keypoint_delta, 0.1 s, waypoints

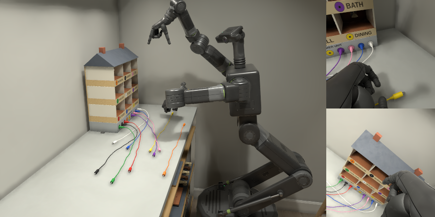R -24 104 1583, 0 100 0, -98 0 20, 72, tips 15 -12 123, 15 106 124, 6 44 74, -10 40 66, -21 39 60. L 48 562 1760, 13 85 51, 97 0 -25, 11, tips 17 -29 107, 18 -65 108, 7 -43 74, -10 -40 66, -21 -39 60. Base. Camera 602, 0 30 95, 100 1 0

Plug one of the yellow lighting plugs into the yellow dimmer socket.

R500500500496501502505500500t500500500i501500500m500500500r500500500l500500501 L501507501505500500496500502t500500500i500499500m500500499r500500500l500500500 B500500500
